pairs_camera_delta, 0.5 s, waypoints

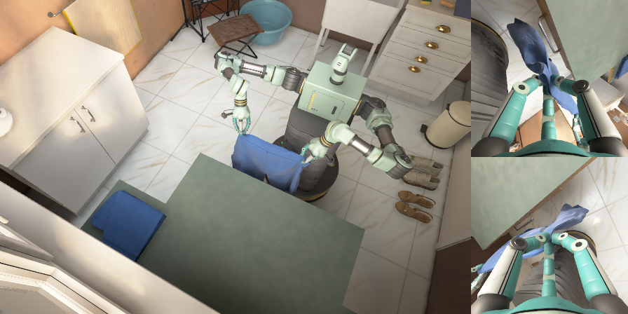R 29 -124 1459, 3 83 56, 6 -57 82, 2, tips 0 -7 147, 5 8 147, -10 5 147. L 323 14 1381, -44 53 73, -41 61 -68, 0, tips 0 9 148, 6 -6 149, -4 -6 148. Base. Camera 2183, 0 -49 -87

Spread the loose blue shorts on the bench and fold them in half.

R: position x=-20 y=+45 z=+9 rotation rx=+0.3 ry=+1.3 rz=-1.1 grip=+39 thumb thumb_x=+0 thumb_y=+29 thumb_z=-22 index index_x=-33 index_y=-24 index_z=-34 middle middle_x=+36 middle_y=-20 middle_z=-32 | L: position x=-15 y=+45 z=+9 rotation rx=+0.7 ry=-0.5 rz=+0.3 grip=+47 thumb thumb_x=+0 thumb_y=-33 thumb_z=-23 index index_x=-38 index_y=+24 index_z=-38 middle middle_x=+34 middle_y=+23 middle_z=-36 | base forward=+0 left=+0 turn_left=+0.0
